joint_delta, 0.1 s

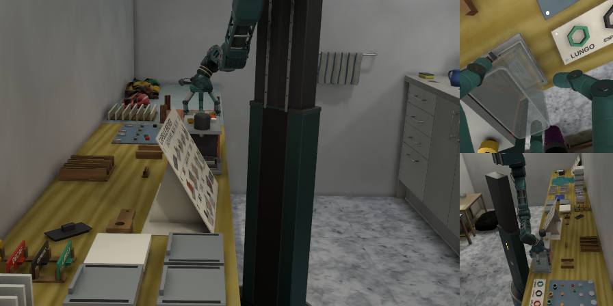R joints 124 34 58 38 -104 76, -129 -416 150, -2 0 -100, -97 25 2, 99, tips 0 -70 152, 29 17 150, -60 35 152. Torso joints 835. Base. Camera 1470 1143 620, -72 -63 -27, -66 75 3

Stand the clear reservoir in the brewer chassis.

R500499503501499501485t498518501i500500500m533495500 B500500500
